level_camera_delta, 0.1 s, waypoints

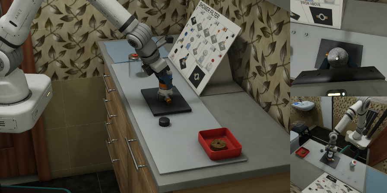R 72 655 1373, 42 88 23, 48 0 -88, 46. Base. Camera 1604, 0 46 89, 100 0 0

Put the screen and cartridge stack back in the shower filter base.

R500503499500499500489 B499500500
